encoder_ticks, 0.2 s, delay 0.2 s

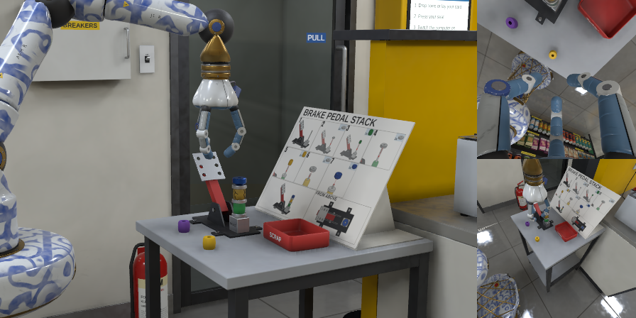R joints -51 32 -61 88 29 77 60, 523 81 1051, -1 1 -100, 30 -95 -1, 40, tips 0 -32 146, 22 13 146, -22 13 146. Torso joints 511. Camera 172 -1291 1271, 28 95 -16, 96 -28 0
1464,2414,1357,3050,2375,2925,2734,40,0,-32,146,22,13,146,-22,13,146,511

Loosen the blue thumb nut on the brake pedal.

1460,2541,1309,2941,2494,2981,3215,42,0,-29,146,25,15,146,-25,14,146,511
